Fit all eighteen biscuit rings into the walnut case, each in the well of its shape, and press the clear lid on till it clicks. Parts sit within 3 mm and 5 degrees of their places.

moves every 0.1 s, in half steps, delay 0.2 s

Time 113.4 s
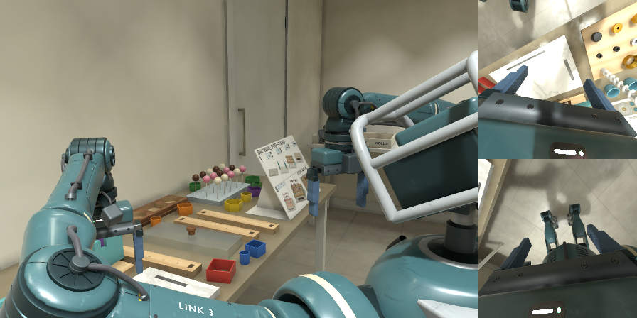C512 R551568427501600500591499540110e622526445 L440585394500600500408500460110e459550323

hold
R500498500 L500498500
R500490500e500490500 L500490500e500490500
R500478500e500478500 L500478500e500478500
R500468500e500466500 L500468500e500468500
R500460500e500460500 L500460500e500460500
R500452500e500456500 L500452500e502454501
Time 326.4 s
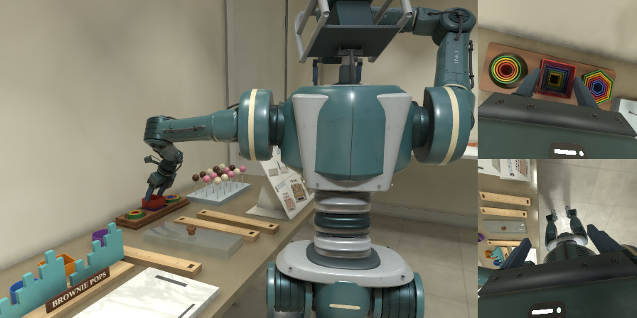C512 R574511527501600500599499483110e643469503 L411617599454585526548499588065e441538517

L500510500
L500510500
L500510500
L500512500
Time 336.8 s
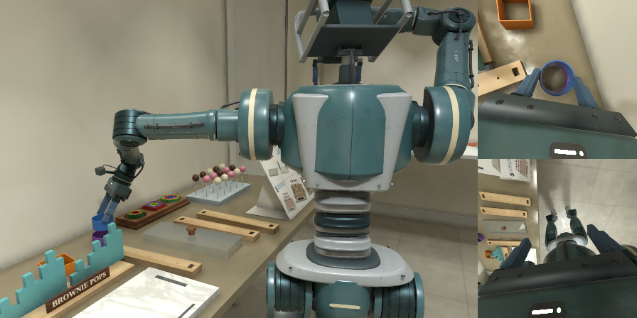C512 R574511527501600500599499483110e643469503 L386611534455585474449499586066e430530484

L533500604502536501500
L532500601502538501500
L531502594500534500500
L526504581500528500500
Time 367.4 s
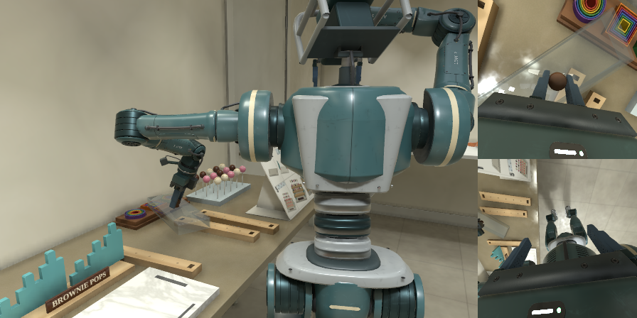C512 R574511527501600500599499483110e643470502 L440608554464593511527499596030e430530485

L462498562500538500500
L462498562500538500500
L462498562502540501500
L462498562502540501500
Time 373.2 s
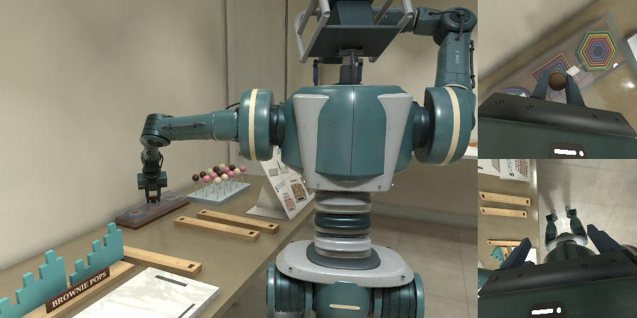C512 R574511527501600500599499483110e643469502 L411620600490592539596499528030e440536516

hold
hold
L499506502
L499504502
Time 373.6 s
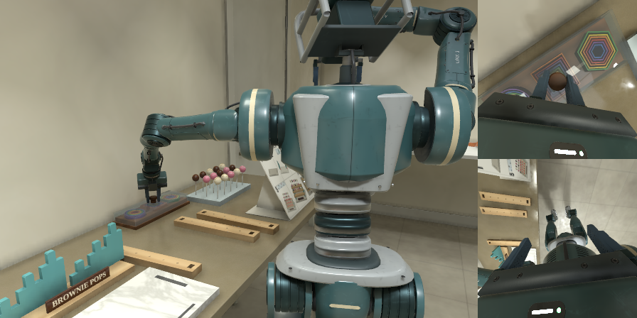C512 R574511527500600500599500483110e643469502 L411620600490592539596499528030e440536516

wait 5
L499500502
L499498502
hold
hold
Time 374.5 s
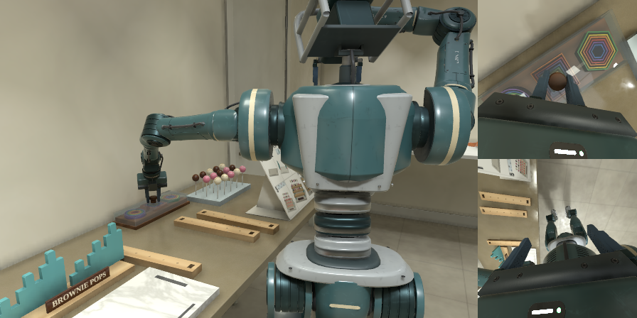C512 R574511527500600500599499483110e643469502 L411620600490592539596499528030e440536516

hold
R500500500
hold
hold
L499496502
L499494502
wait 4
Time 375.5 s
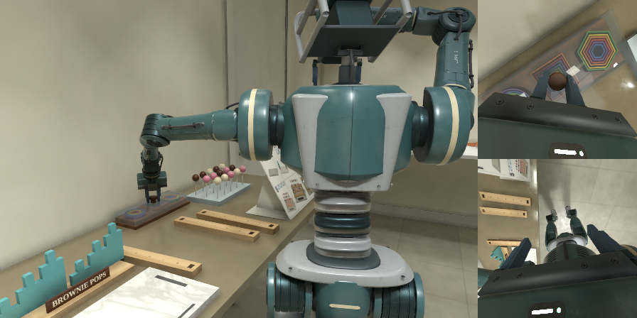C512 R574511527501600500599499483110e643469502 L411620600490592538596499528030e440536516

hold
L500496500502500501526
hold
L499488497
L499472497498500499531
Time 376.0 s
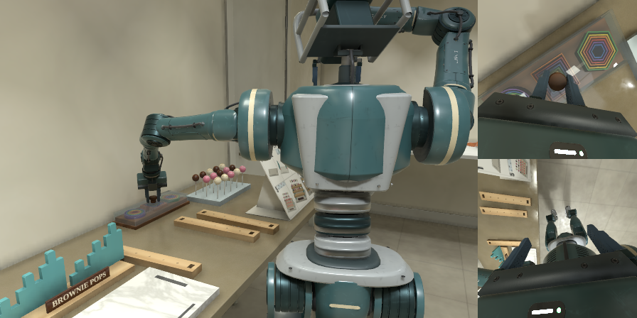C512 R574511527501600500599499483110e643469502 L411619601490592539596499528035e440536516

L501446498
L504424495500500500500
L516410481
L527410466
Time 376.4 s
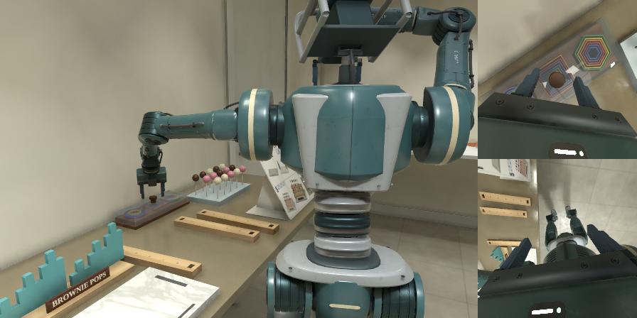C512 R574511527501600500599499483110e643469502 L411613600490592539596499528071e438534513

L534422456
L536440453
L530462461
L521478474
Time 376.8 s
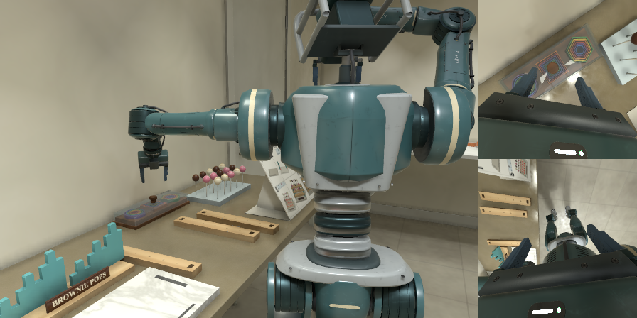C512 R574511527501600500599499483110e643469502 L415597596490591539596499528075e433530501

L512492488
hold
L500500500
hold
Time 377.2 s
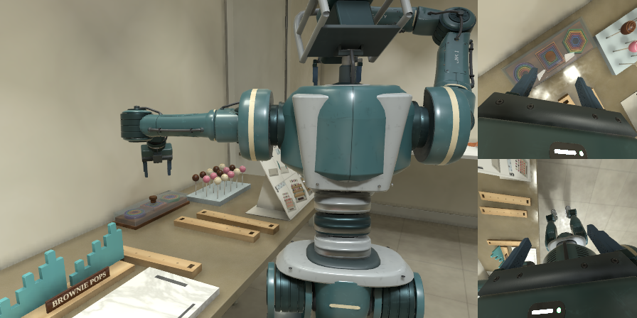C512 R574511527501600500599499483110e643469502 L420589589490592539596499528075e431530493

hold
hold
hold
hold
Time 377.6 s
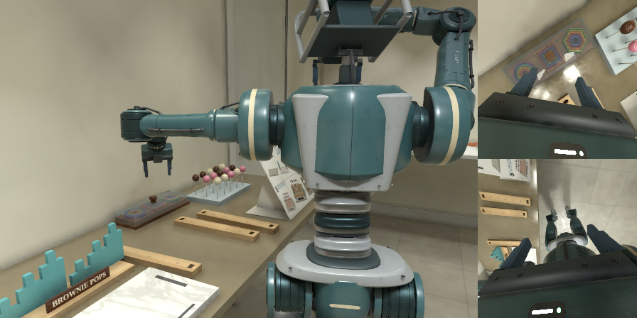C512 R574511527501600500599499483110e643469502 L420589588490592539596499528075e431530493

hold
hold
hold
hold
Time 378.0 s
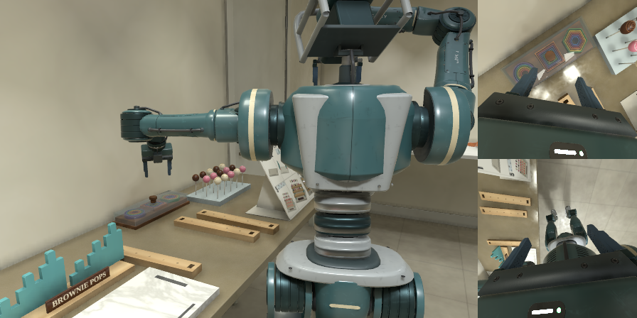C512 R574511527501600500599499483110e643469502 L420589589490592539596499528075e431530493

done
